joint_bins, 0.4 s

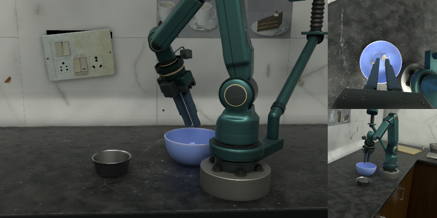R joints -21 3 136 -24 59 -56, 167 -64 101, -11 -42 -90, -99 -2 13, 15. Camera -373 643 332, 65 -73 -22, -74 -67 0

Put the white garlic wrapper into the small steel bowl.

132 134 122 132 130 124 49
